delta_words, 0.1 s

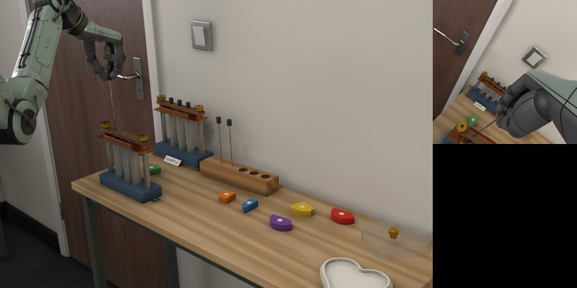R -320 410 1636, 7 100 7, 71 -10 69, 1, tips 20 46 148, 31 65 149, 7 67 149, -14 52 67. Base. Camera 749, -2 36 93, 100 5 0

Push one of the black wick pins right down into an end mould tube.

R down 25 close 1t498514495i498494497m500491496r500500500 B500500500
